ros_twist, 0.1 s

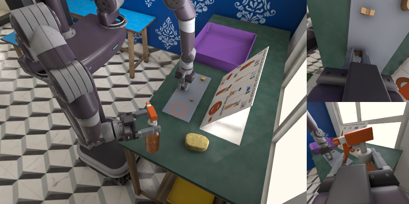R 446 -119 195, 70 72 -1, 72 -70 5, 76. L 425 262 23, -1 0 -100, 100 0 -1, 24. Base. Camera 656 -504 814, -31 57 -76, 88 48 0

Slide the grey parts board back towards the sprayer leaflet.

right_twist: {linear: {x: 0.000, y: 0.000, z: 0.000}, angular: {x: 0.00, y: 0.00, z: 0.00}}
right_gripper: {position: 0.073}
left_twist: {linear: {x: 0.000, y: 0.000, z: 0.000}, angular: {x: 0.00, y: 0.00, z: 0.00}}
left_gripper: {position: 0.046}
cmd_vel: {linear: {x: 0.000, y: 0.000}, angular: {z: 0.00}}
